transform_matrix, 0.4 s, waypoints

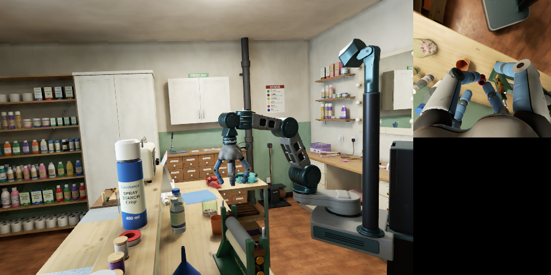R 413 386 270, -1 -2 -100, -47 88 -1, 13, tips 0 -17 157, 47 0 157, 0 15 158, -47 0 158. Base. Camera -159 1212 564, 65 -76 -10, -76 -64 -6
matrix: -0.881 -0.473 -0.009 0.413 -0.473 0.881 -0.017 0.386 0.016 -0.011 -1.000 0.270; gripper: 0.013; thumb: 0.000 -0.017 0.157; index: 0.047 0.000 0.157; middle: 0.000 0.015 0.158; ring: -0.047 0.000 0.158
base: 0.000 0.000 0.000

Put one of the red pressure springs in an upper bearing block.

matrix: -0.605 -0.796 -0.007 0.357 -0.795 0.605 -0.037 0.506 0.034 -0.017 -0.999 0.255; gripper: 0.000; thumb: 0.000 -0.014 0.156; middle: 0.000 0.010 0.156
